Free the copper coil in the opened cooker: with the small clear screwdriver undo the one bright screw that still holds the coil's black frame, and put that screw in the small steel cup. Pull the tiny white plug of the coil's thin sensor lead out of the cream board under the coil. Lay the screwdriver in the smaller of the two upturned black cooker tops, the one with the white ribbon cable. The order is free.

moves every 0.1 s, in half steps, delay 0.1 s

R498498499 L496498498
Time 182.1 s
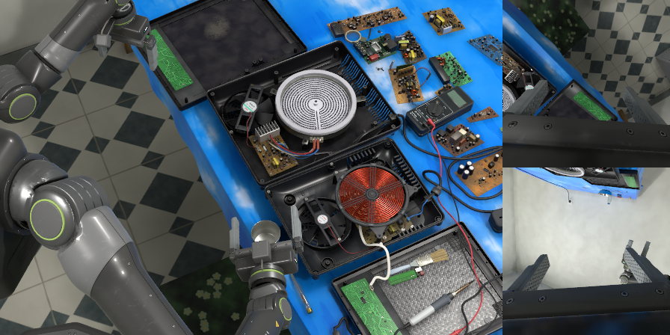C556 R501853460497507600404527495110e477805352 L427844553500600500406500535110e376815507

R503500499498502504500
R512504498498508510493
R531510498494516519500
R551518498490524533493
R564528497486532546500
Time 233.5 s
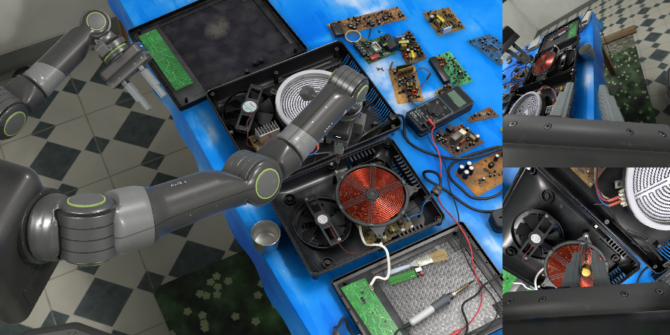C556 R543883521499600500551500586014e494829465 L441867541562546436424554464035e361845518

R493498495500618500500
R494496498500618500500
R494496498500618500500
R493496497500616500500
R493498497500616500500
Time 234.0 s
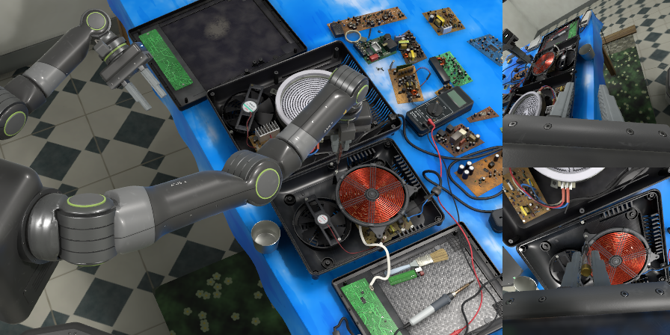C556 R543883521500600500600500492014e494829465 L441867541562546436424554464035e361845518

R494498498500618500500
R494496498500618500500
R494496498500618500500
R495496496500618500500
R494496498500618500500
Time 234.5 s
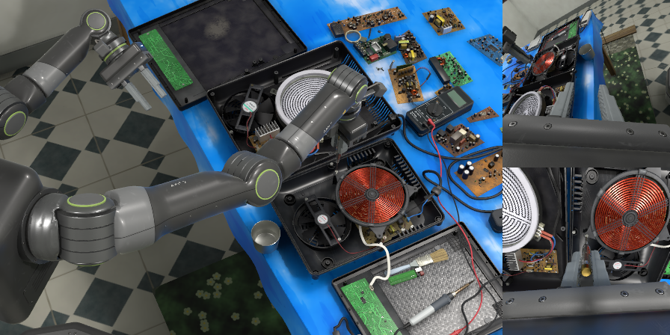C556 R543883521499600500536500407014e494829465 L441867541562546436424554464035e361845518

R496496498500618500500
R496498498500618500500
R494496498501616498500
R494496498499616497500
R497498497500618500500
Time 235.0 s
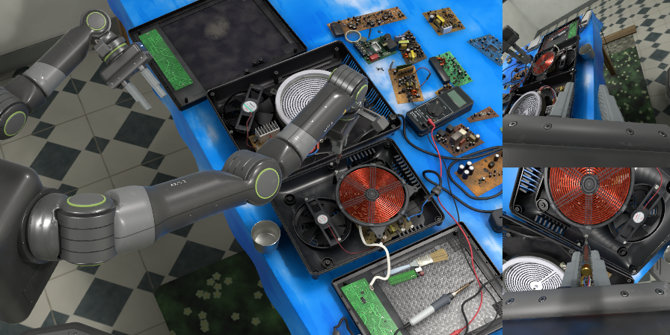C556 R543883521500600500432500426014e494829466 L441867541562546436424554464035e361845518

R497496497500618500500
R497496497500618500500
R497496497500618500500
R495496496501610498500
R495496496501568498500
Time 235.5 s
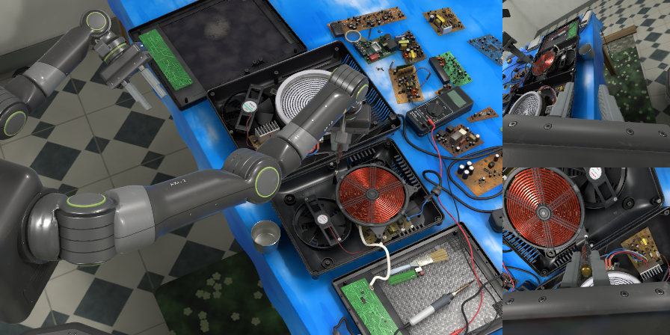C556 R543883521499600500404499528014e494829466 L441867541562546436424554464035e361845518

R495498496500524500500
hold
hold
R494506498
R495514496500492500500
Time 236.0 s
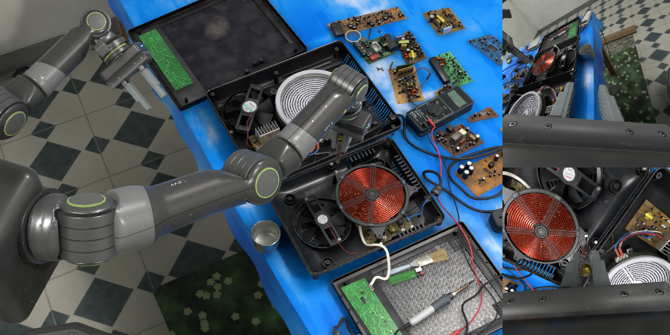C556 R543883521500600500412500547014e494829466 L441867541562546436424554464035e361845518

R495510496500450500500
R495508496500406500500
R495508496500386500500
R495508496500382500500
R495508496500382500500
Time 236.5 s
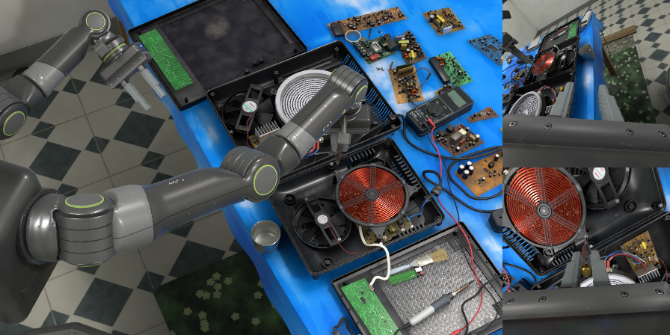C556 R543884521500600500400500490014e493828467 L441867541562546436424554464035e361845518

R495508496500382500500
R495508496502380501500
R495508496502380501500
R495508496502382501500
R495508496501382498500
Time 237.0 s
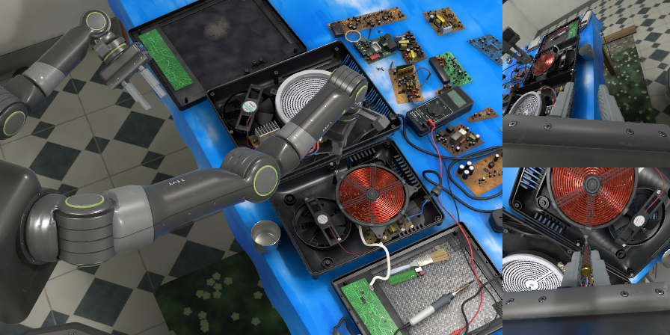C556 R543884521499600500476500403014e493828467 L441867541562546436424554464035e361844518

R495508496501380498500
R495508496500380500500
R497508497502382501500
R497508497502382501500
R495508496500380500500
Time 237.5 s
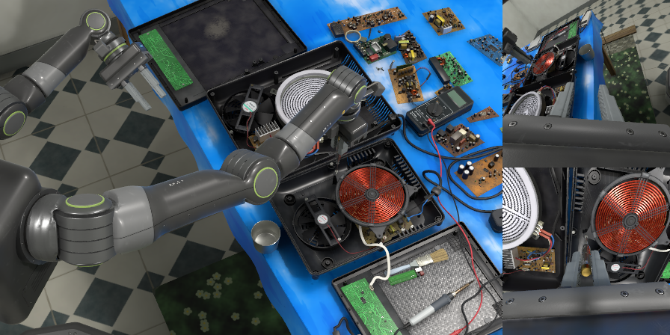C556 R543884521500600500576500435014e494829466 L441867541562546436424554464035e361844518

R495508496500380500500
R497508497500382500500
R497508497500382500500
R497508497500382500500
R497508497500380500500
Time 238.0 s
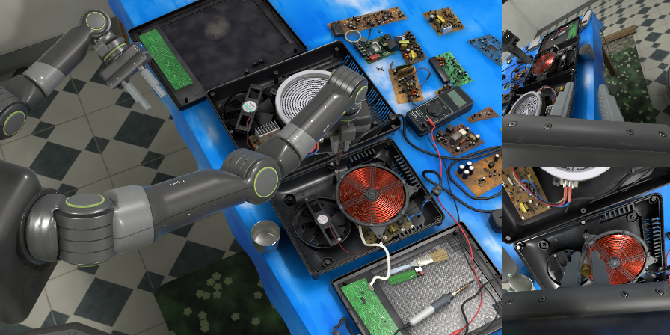C556 R543884521500600500591500541014e493828466 L441867541562546436424554464035e361845518

R494508498502380501500
R494508498500382500500
R494508498500382500500
R495508496500380500500
R495508496502380501500
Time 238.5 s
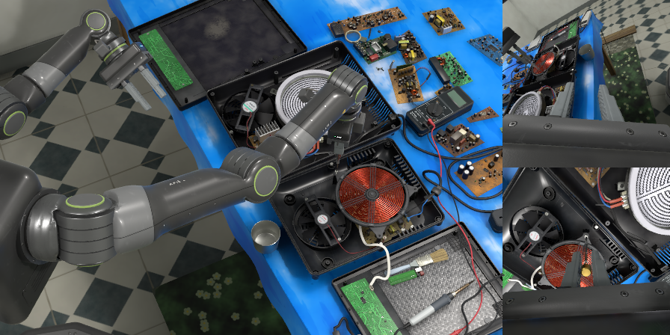C556 R543884521500600499504500600014e493828467 L441867541562546436424554464035e361845518

R495508496502390501500
R495508496500432500500
R495508496500474500500
hold
hold
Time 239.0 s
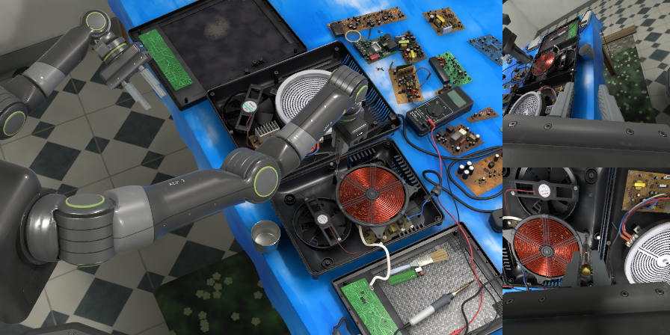C556 R543884521500600500442500582014e493828466 L441867541562546436424554464035e361845518

R495500496
R495492496500508500500
R495490496500550500500
R495490496500594500500
R493494495500614500500
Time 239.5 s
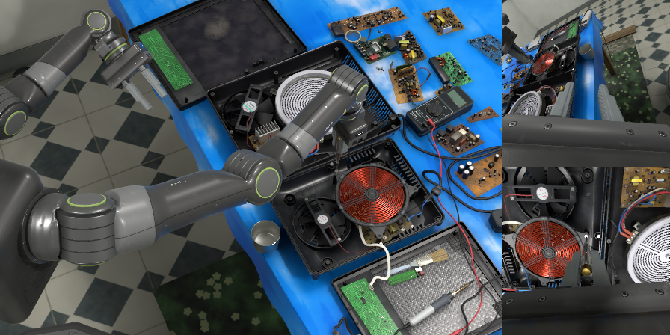C556 R543883521500600500456500590014e494829466 L441867541562546436424554464035e361845518

R495496496500618500500
R495498496500616500500
R495496496500616500500
R493496495498618499500
R493496495500618500500
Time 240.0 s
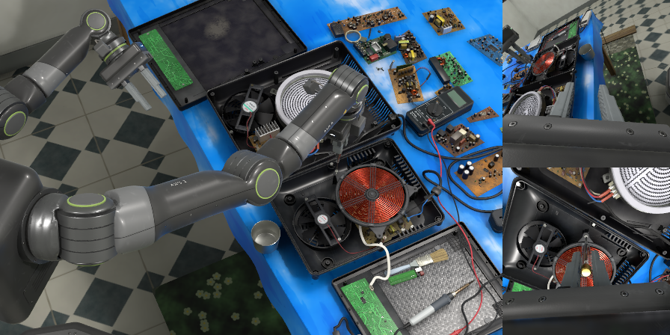C556 R543883521500600500569500573014e494829466 L441867541562546436424554464035e361845518

R494496498500618500500
R495496496500618500500
R493496497500616500500
R495498496500616500500
R495498496500618500500
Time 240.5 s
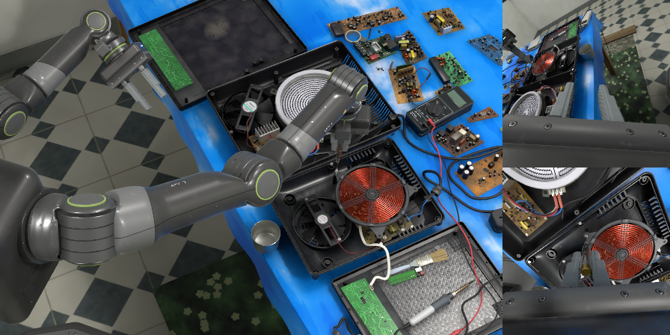C556 R543883521500600500596500470014e494829465 L441867541562546436424554464035e361845518

R494496498500618500500
R494496498500618500500
R494498498500618500500
R494498498500618500500
R494496498500618500500
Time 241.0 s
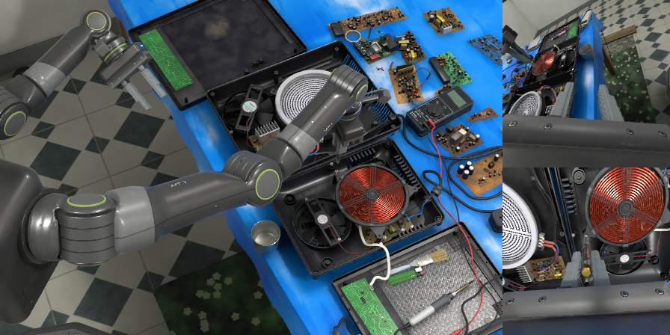C556 R543883521499600500526500403014e494829465 L441867541562546436424554464035e361845518

R494496498500618500500
R496496498501616498500
R496496498501616498500
R496496498500618500500
R497498497500618500500
